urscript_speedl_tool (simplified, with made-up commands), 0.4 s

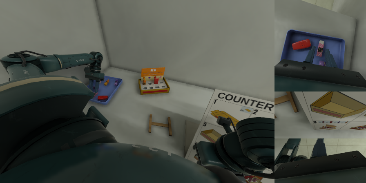R 211 370 51, 0 100 -1, 99 0 -16, 0. L -288 412 448, -18 86 -47, -94 -1 35, 32. Base. Head 42 44. Camera 461, 0 69 72, 100 0 0

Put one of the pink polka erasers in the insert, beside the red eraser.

right: speedl(in_tool([0.000, 0.000, 0.000, 0.00, 0.00, 0.00]), a=5)
right: rq_move(254)
left: speedl(in_tool([-0.032, 0.003, 0.056, -0.01, 0.01, 0.02]), a=5)
left: rq_move(235)
set_base([0.000, 0.000, 0.000])
set_head([0.00, 0.00])
